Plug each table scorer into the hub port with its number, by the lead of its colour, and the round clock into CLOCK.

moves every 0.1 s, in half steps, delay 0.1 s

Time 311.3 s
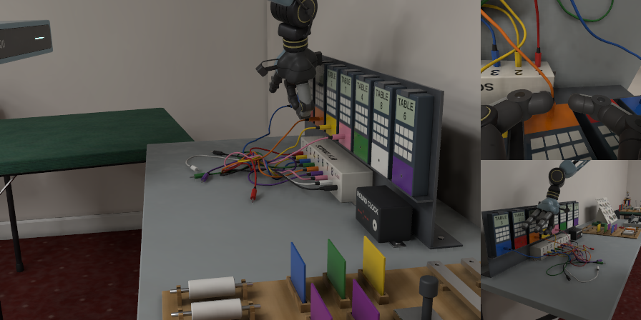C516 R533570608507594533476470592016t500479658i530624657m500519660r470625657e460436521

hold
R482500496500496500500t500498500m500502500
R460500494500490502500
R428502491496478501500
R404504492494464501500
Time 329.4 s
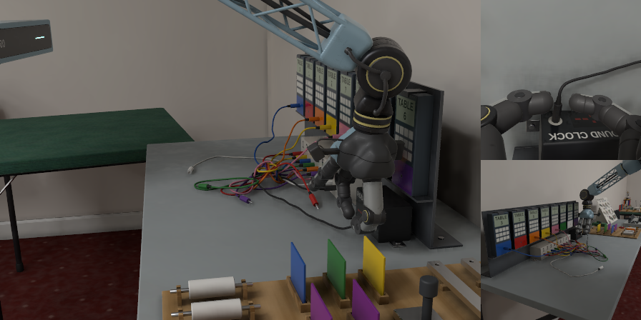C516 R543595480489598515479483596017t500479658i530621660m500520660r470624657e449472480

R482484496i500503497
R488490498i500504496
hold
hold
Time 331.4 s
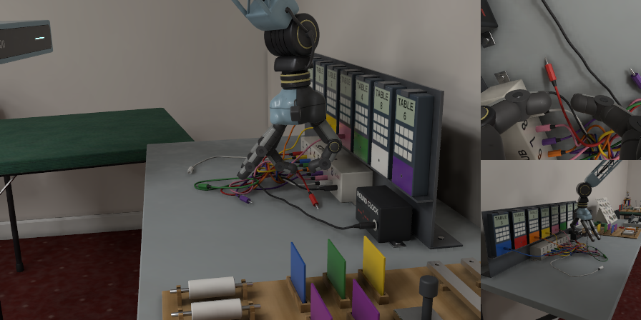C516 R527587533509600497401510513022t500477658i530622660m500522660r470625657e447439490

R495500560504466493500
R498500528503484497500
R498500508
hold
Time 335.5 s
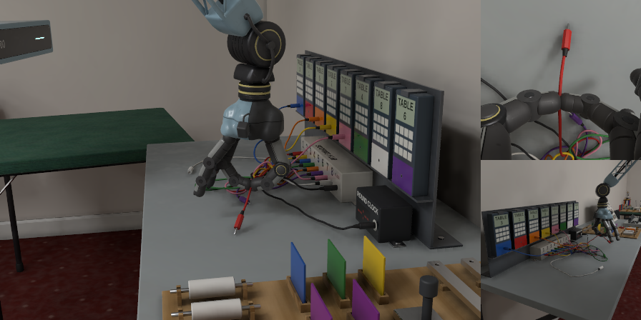C516 R500590510494600502404494527000t500489658i530595676m500507660r470595676e433436474

R509548526e531534517
R509538524e525526516
R506530520t500507495i500502499m500488492r500502499e520522512
R502516511t500501497i500512494m500496496r500512494e509510506
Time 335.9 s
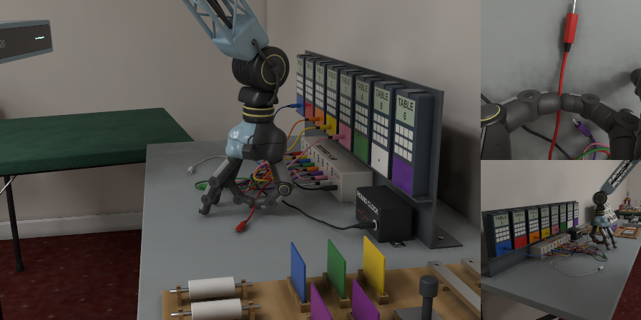C516 R501600515494600502404494527000t500489658i530595676m500507660r470594676e439444477

Rt500493500i500519489m500508499r500519489
Rt500489501i500518489m500514500r500525484
Rt500489501i500516489m500514501r500520486
Rt500492500i500512490r500512490
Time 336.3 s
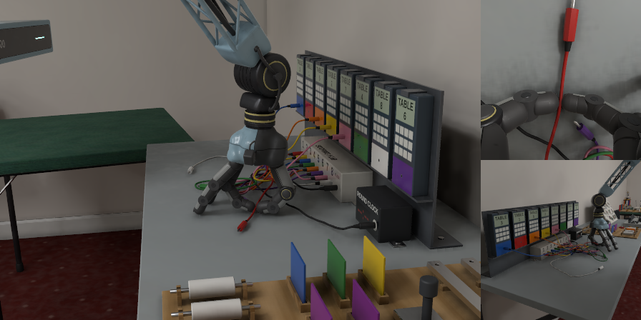C516 R502603516494600502404493527006t500484658i530612667m500513659r470613666e441446477

Rt500497500i500509493m500503501
hold
Rm500499500r500503497
Rr500503497
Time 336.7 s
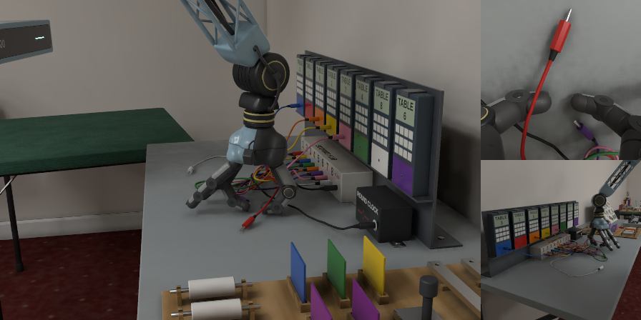C516 R502603516494600502404494527021t500477658i530625657m500521660r470620661e441445477

Rr500503497
hold
Rr500503497
R506500499499500496500t500498500m500502500r500503497
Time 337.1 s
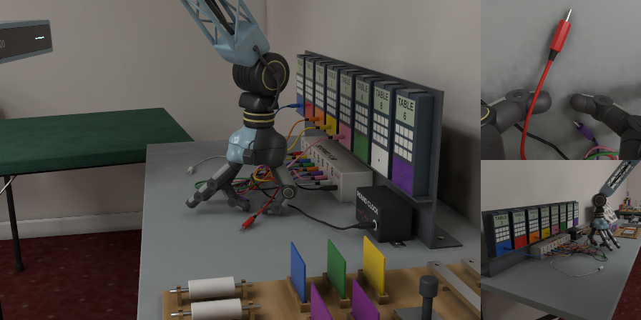C516 R502603516494600502404494527021t500477658i530625657m500521660r470619662e441445477

R517498496496500489500r500503497
R528496492496500483500r500503497
R533494491494500478500r500504496
R528496492494500480500r500506495
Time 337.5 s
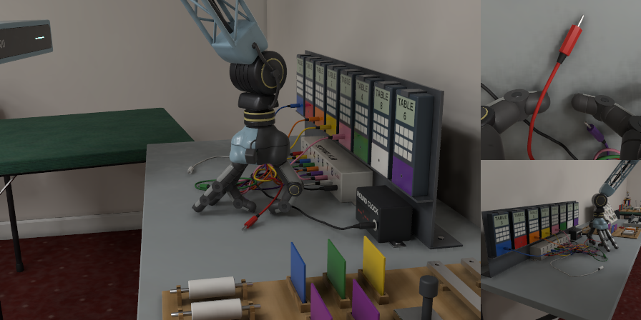C516 R506602515503600499404503527024t500475658i530625657m500523660r470617663e441443479

Rr500505496
Rr500504496
R502502498i500502498r500504497
Rr500503497
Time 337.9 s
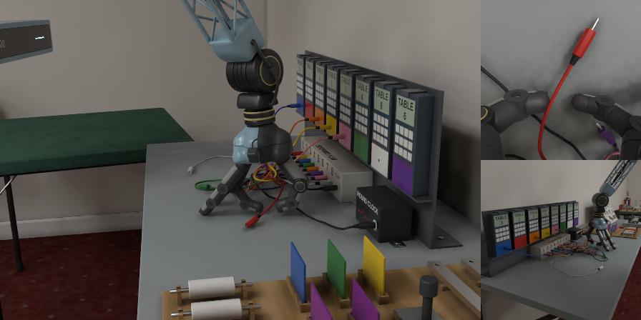C516 R509602514509600498404509527024t500475658i530625656m500523660r470624657e442440482

Rr500504496
R509494498i500499500r500501499
R517482496500500500500i500499501r500499501
R518456494501500504500i500498501r500497502
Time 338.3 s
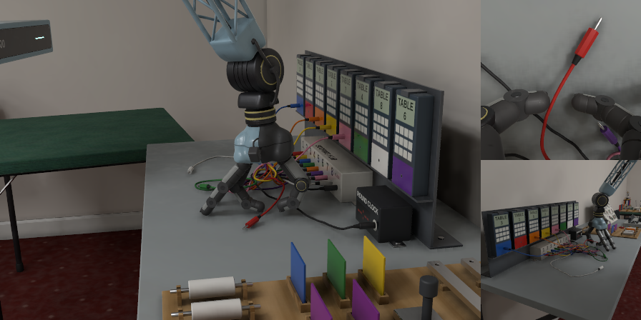C516 R510601514509600497404510527024t500475658i530625656m500523660r470627654e442439483

R511432496504500511500i500499501r500498502e473486474
R504426499505500513500r500499501
R500440500503500513500t500501500m500499500
R502460500502508509500t500504500m500496500
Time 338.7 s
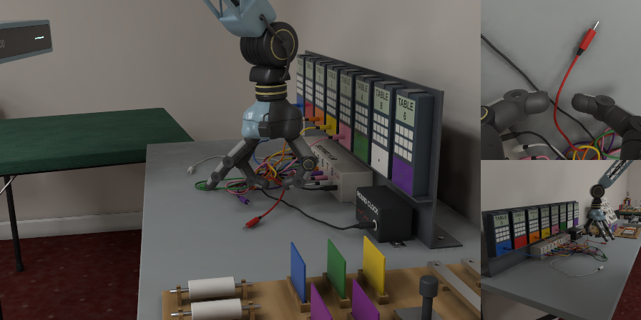C516 R512588513502600500404502527024t500475658i530625657m500523660r470625656e438436479

R500476500501520504500t500502499i500499501m500497498r500498501
R500484500502540500500t500500499i500500501m500499500r500499500
R500484502500560500500t500502500m500498500
R500484502500574502500t500502499i500498501m500496499r500500501
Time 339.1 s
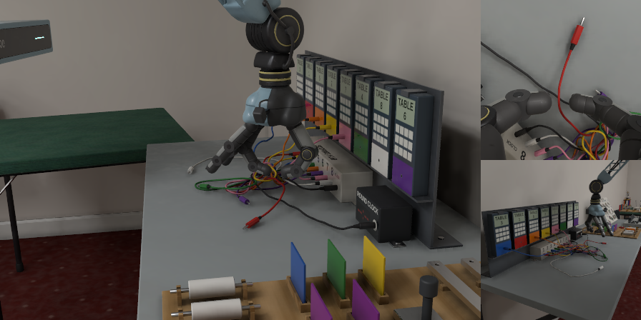C516 R512583513500600501411500546020t500477657i530625657m500520660r470623657e437433480

R502486502500582502500t500499500i500499500m500499500r500501500e506474528
R502490500502584500500t500499500
R500492500502584500500t500503499i500503497m500496498r500498502
R500494502502584500500t500502500i500505495m500500501r500501499
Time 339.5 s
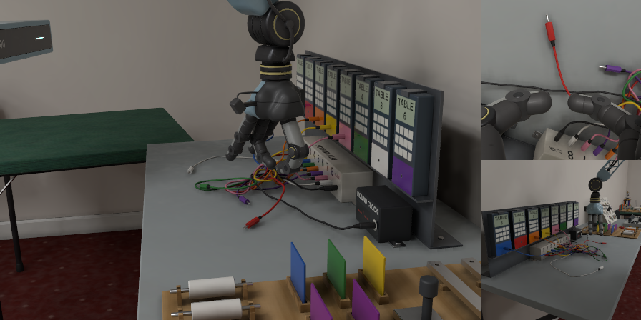C516 R512580513500600501452499588018t500477658i530619662m500518660r470624658e438427486

R501496504500584500500i500505496m500501501
R502496502500584500500r500502498
R500496502500584500500
R500498502502584500500i500504496r500502498
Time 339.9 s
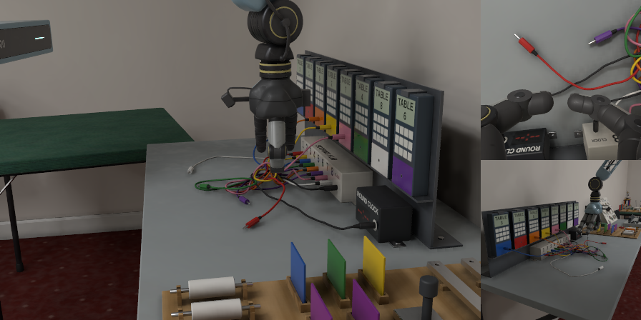C516 R513579514501600502512498599016t500479657i530622660m500518660r470623658e440421494

R502500502502584500500
R502500500500584500500
R502500502500582500500i500504496
R499502504500582500500
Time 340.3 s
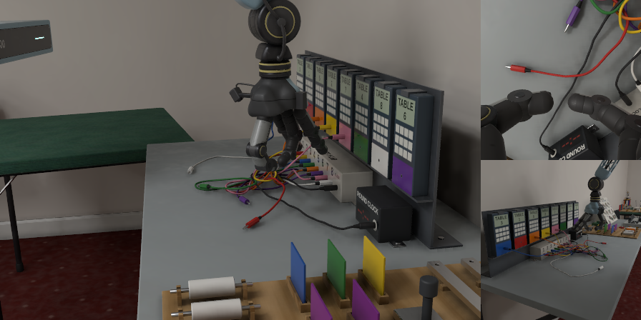C516 R513579514501600502567498574016t500479657i530621660m500519660r470623659e443417503

R502504502500584498500
R502508502500584498500e515494544
R499510504500584500500
R500514502500584500500
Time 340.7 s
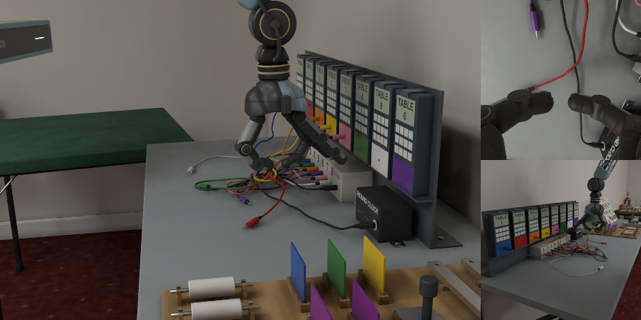C516 R513581515503600501597497522016t500479657i530622660m500519660r470623659e446415513

R501518504500584498500
R502528502500580498500
R500540502500576500500
R500548500500560500500
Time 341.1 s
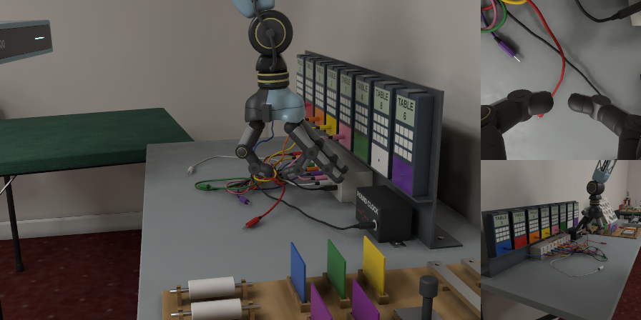C516 R513585515503600499593497463016t500479657i530622660m500519660r470623659e450416523

R502548502498540500500
R500534500498520500500
R500514500
hold
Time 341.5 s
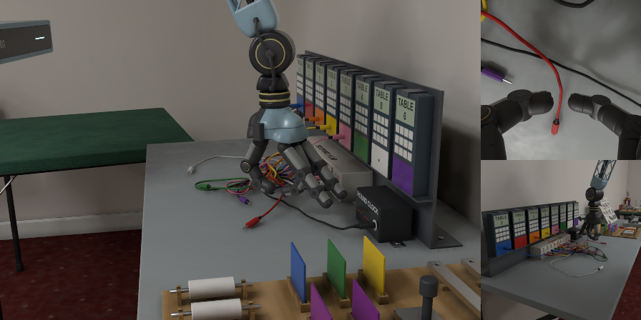C516 R513594515503600498580496440016t500479657i530622660m500519660r470623659e456423529

hold
R488496487
R478492471500498498500
R461486451500496498500
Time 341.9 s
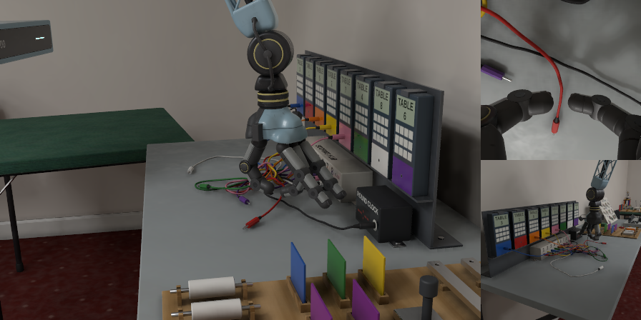C516 R512593514503600497580496441016t500479657i530622660m500519660r470623659e456423529

R453486441500494498500
R461504453
R477524473500498500500
R492542490
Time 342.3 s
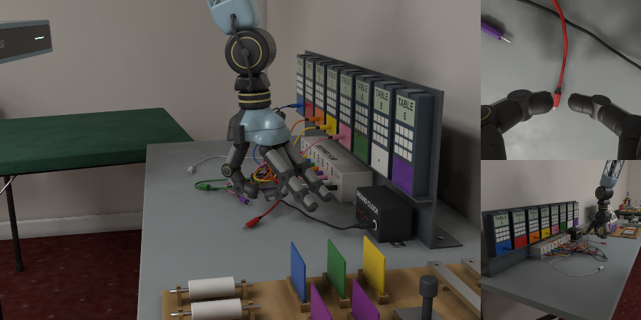C516 R504593504505600498582495443016t500479657i530622660m500519660r470623659e451419520

R499546496
R498542500
R500534500
R502520500
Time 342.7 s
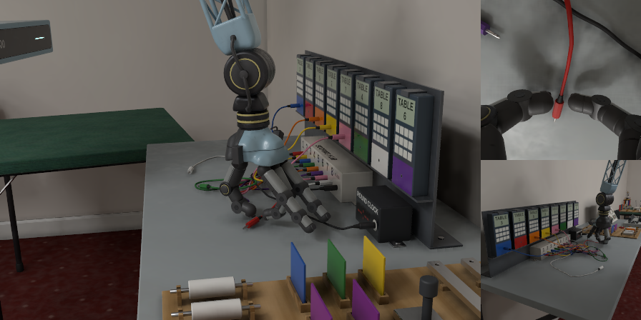C516 R503601503504600498582495443016t500479657i530622660m500519660r470623659e454426518

hold
hold
hold
hold
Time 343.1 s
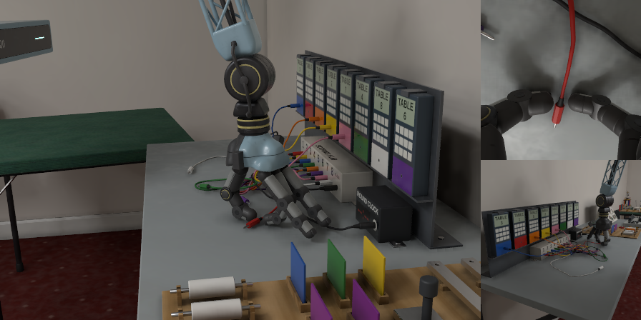C516 R504603503504600498582495443016t500479657i530622660m500519660r470623659e455428518

Rt500503501i500503497m500496500r500502498
R500498500t500505501m500495500
Rm500495500
Rt500504500m500495500
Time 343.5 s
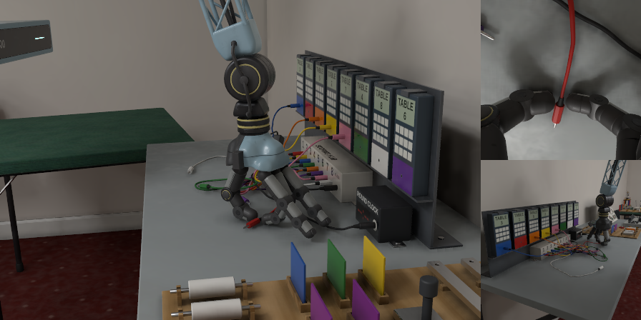C516 R504603503504600498582495443010t500482658i530621660m500515660r470622659e455428518

Rt500504500m500495500
Rt500504500m500495500
R500496500t500502498i500503497m500495497
R500494500t500508495i500500499m500486492r500499501
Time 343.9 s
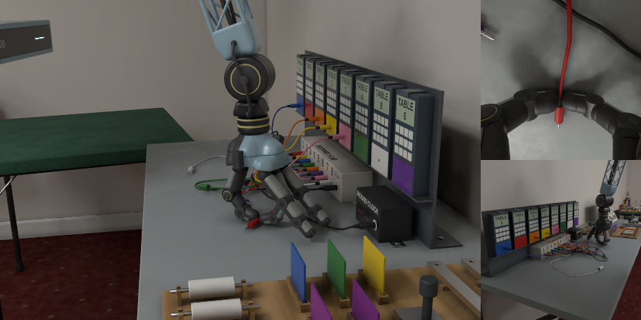C516 R504603503504600498582495443002t500485659i530621660m500511661r470622660e455428518

R500490502498500498500t500513491i500496503m500478485r500495504
R498484502497500497500t500514491i500494505m500478485r500492506
R500472502495500495500t500512492i500494505m500481487r500491507
R500464502495500493500t500509495i500494504m500486492r500492506
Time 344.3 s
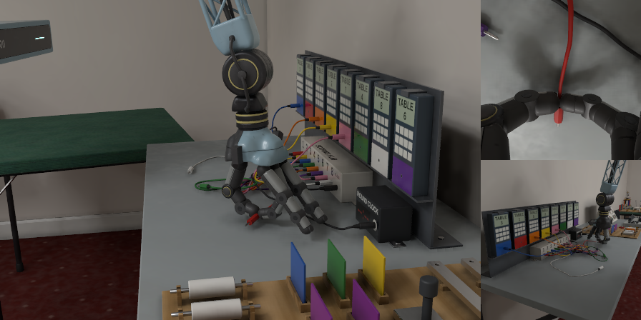C516 R504600503506600496582493443000t500487657i530613667m500508659r470615665e455426519

R500464502495500493500r500492505
R501472504495500493500i500497502r500494504
R501484504i500496502r500495503
Rt500509495i500496502r500494503
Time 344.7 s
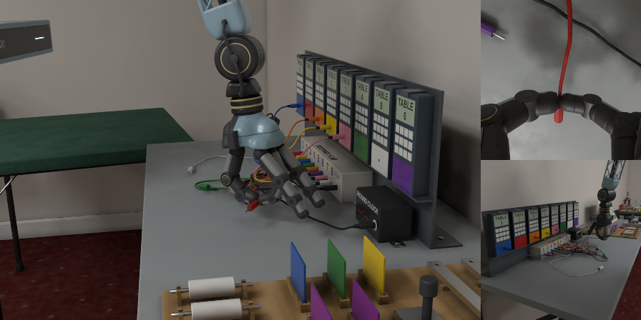C516 R504594504511599493581487444000t500486657i530608670m500509660r470607671e452419524

R500500498498500500500r500496502
Ri500496502r500496502
R500500502i500495502r500496502
hold
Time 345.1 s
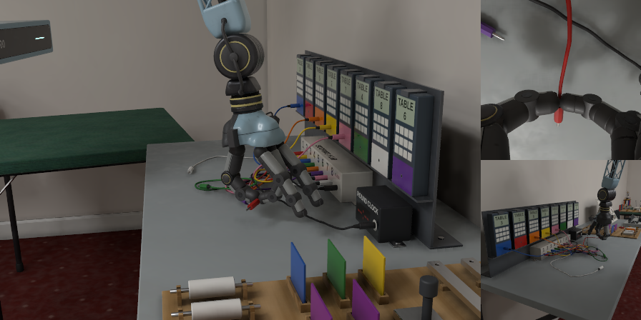C516 R504593504512599492581486444000t500486657i530603673m500509660r470602673e452418525

R498488500500494500500i500495502r500496502
R500468500500486500500i500495502r500497501
R501440515498470500500
R504416540494450499500t500510495m500484491r500498501
